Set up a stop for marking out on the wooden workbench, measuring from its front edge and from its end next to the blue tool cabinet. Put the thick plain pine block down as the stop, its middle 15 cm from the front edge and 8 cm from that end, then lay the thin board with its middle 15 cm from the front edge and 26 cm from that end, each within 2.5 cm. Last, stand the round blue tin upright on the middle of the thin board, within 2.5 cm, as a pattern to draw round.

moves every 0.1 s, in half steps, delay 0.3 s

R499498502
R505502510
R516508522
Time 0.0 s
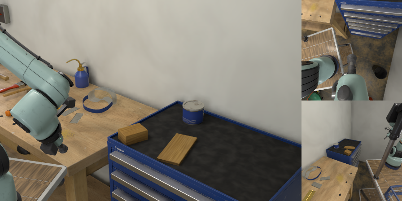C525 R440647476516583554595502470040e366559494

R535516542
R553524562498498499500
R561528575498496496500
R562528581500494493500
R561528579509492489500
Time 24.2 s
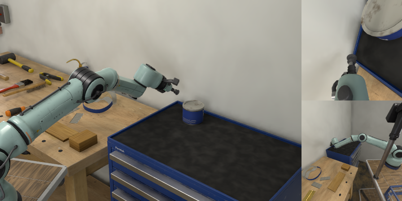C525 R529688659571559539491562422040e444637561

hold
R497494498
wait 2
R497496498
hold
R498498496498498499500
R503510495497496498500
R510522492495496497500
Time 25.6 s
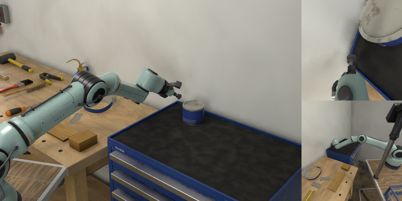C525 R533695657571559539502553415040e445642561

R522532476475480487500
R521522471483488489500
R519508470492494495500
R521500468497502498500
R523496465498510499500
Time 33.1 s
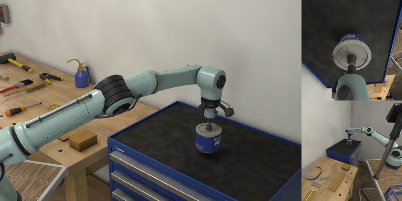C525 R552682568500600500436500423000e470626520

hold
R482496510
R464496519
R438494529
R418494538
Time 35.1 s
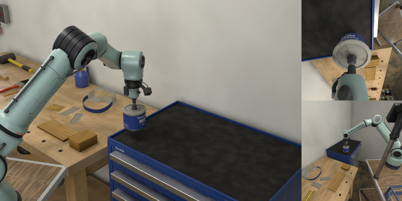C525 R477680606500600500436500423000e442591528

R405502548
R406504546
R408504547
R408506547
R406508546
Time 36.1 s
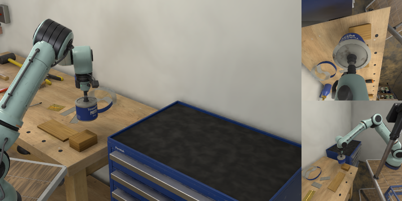C525 R426685632500600500436500423000e422592548

R410528544
R412538544
R419548541
R440560530
R459568519
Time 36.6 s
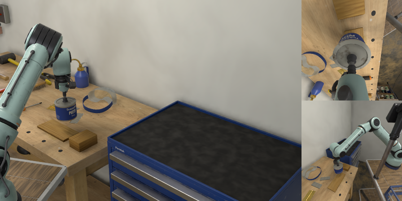C525 R401692645500600500436500423000e411601561

R477556509
R492538502
R498526499
R498518499500500500530
hold
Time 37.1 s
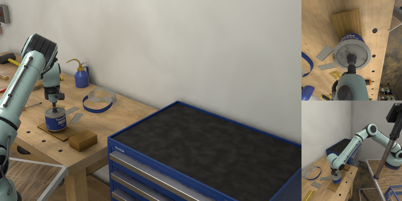C525 R391708650500600500436500423000e406610569

hold
hold
hold
hold
hold
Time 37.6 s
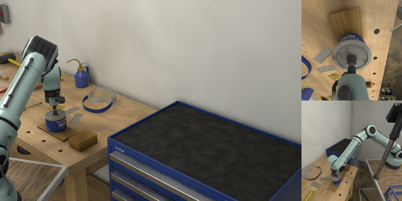C525 R391710650500600500436500423040e406612570

hold
R498482499502500501500
R498462499505500503500
R499452497516500508500
R499450497527500513500e527450458
R499452497532500513500e530450453
R498456499534500514500e525454454
R498458499534500517500e519456455
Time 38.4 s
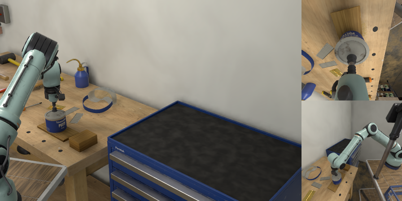C525 R391703650496600509436504423040e409604564

R498458499534500517500
R498458499534500517500
R498458499534500517500
R499458497532500516500
R499458497531500515500
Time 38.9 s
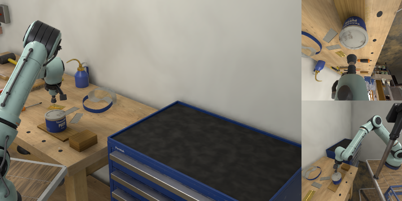C525 R391691650481590539435518427040e414592552

R498458499526500512500
R498460499518500509500
R498476499
hold
hold
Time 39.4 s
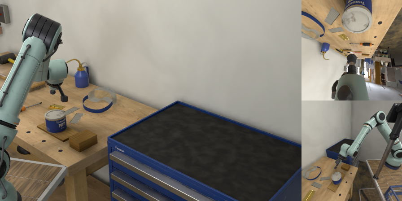C525 R391680650470572562431529433040e417586544

R498498499
hold
hold
hold
hold
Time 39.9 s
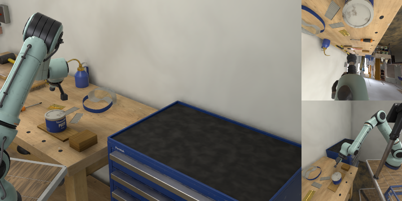C525 R391678650469571563431529434040e418586543

hold
hold
hold
hold
hold
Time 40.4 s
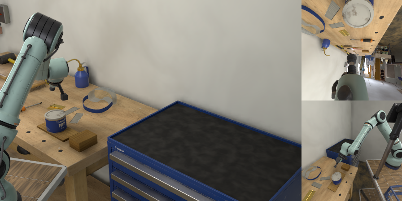C525 R391678650469571563431529434040e418586543

done
